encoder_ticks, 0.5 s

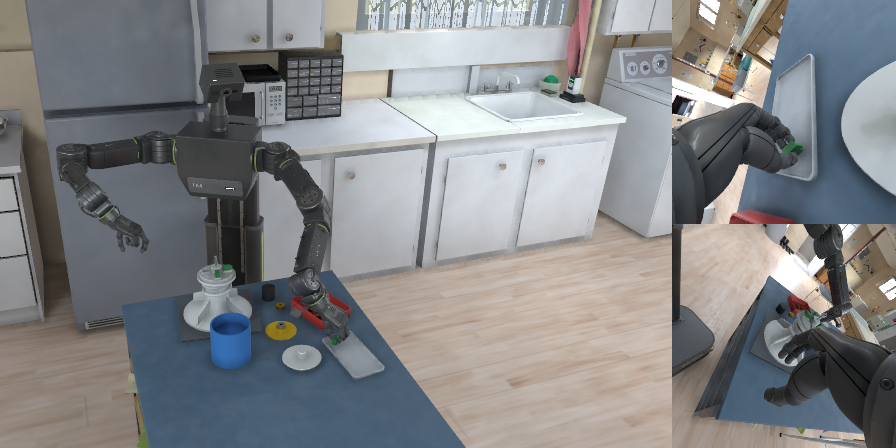R joints 96 48 -97 91 127 -69 -64, 505 -149 203, 0 0 -100, -17 98 0, 44, tips 13 11 105, 20 68 105, 6 68 105, -8 33 56, -18 33 50. L joints 82 38 -115 43 67 -71 87, 601 494 25, -20 6 -98, -30 -95 0, 10, tips 12 -27 104, 20 -50 105, 6 -50 105, -9 -34 56, -18 -33 50. Torso joints 767. Base. Camera 2196 638 1202, -89 -9 -45, -12 99 4
3144,2593,950,3081,3492,1257,1318,44,13,11,105,20,68,105,6,68,105,-8,33,56,-18,33,50,2979,2482,738,2543,2810,1242,3043,10,12,-27,104,20,-50,105,6,-50,105,-9,-34,56,-18,-33,50,767,0,0,2048

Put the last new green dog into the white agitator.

3145,2594,950,3082,3492,1257,1319,44,13,11,105,20,68,105,6,68,105,-8,33,56,-18,33,50,3090,2600,726,2871,2733,1194,3150,0,14,-43,98,19,-41,102,5,-42,102,-9,-34,53,-17,-33,48,766,0,0,2048
